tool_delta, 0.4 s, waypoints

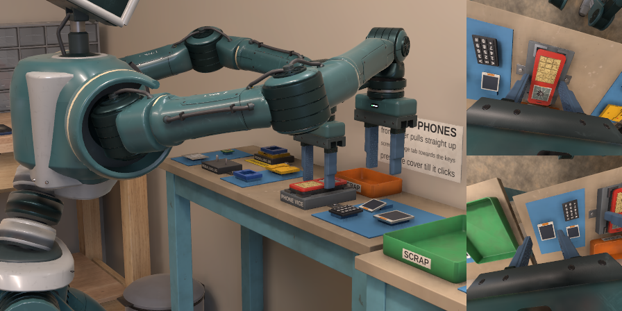R 260 325 1339, -1 100 0, -52 0 85, 50. L 164 395 1516, 0 100 0, -52 0 85, 59. Base. Camera 440, 0 22 98, 100 2 0

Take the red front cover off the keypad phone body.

R500500500 L500500499500500500482
